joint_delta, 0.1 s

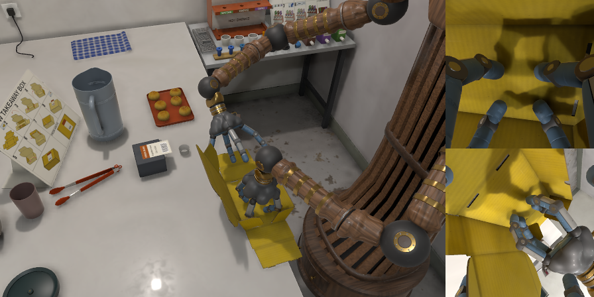R joints 55 60 -94 91 106 -72 -65, 627 -110 866, -21 71 -68, 2 69 72, 195, tips 0 -110 179, 110 0 179, 0 110 179, -110 0 179. L joints 41 55 -96 103 58 -83 20, 602 40 775, 2 -18 -98, -72 68 -14, 57, tips 0 38 178, 40 0 179, 0 -39 179, -39 0 178. Torso joints 347. Base. Camera 919 797 1836, -18 -70 -69, -97 25 0

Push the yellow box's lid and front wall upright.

R540497473574428545512500t500500500i499500500m500500500r500500500 L512489490496492520487520t500519506i501500500m500499500r499500502 T499 B500500500
